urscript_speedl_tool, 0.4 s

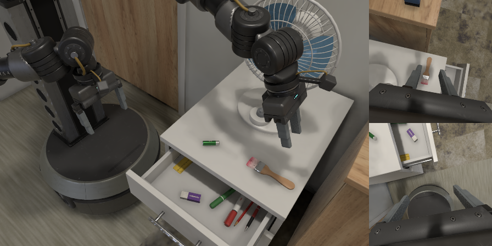R -208 565 536, 16 98 -13, -63 0 -78, 110. L 250 498 416, 33 91 -26, -62 0 -78, 43. Camera 1272, 1 74 67, 100 -1 0

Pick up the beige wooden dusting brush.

speedl(in_tool([-0.019, 0.000, 0.085, 0.00, 0.00, 0.00]), a=5) # right
rq_move(0) # right
speedl(in_tool([-0.037, 0.000, 0.078, 0.00, 0.00, 0.00]), a=5) # left
rq_move(155) # left
